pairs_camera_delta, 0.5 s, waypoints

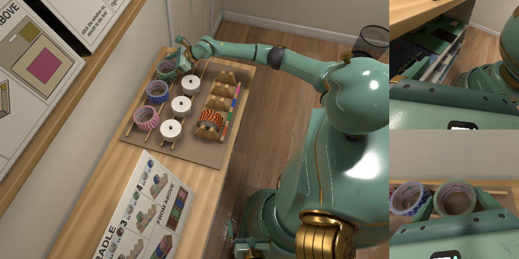R -123 -275 1211, -81 27 52, 4 -86 50, 96. L 185 343 987, -3 -52 85, 100 0 3, 110. Camera 1823, -1 -51 -86

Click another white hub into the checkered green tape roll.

R: position x=+1 y=-7 z=-13 grip=+14 | L: position x=+0 y=+0 z=+0
